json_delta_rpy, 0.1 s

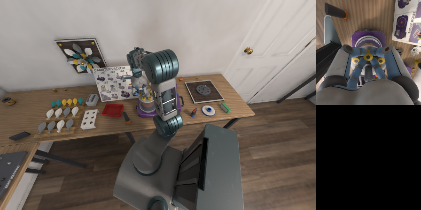R 285 -380 215, 0 0 -100, -39 -92 0, 22, tips 0 -21 157, 20 0 158, 0 20 158, -20 0 158. Base. Head -69 52. Camera -33 93 777, 22 -57 -79, -93 -36 0

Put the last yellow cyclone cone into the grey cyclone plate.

{"arm": {"position": {"x": -0.2, "y": 0.1, "z": -0.5}, "grip": 0.04}}
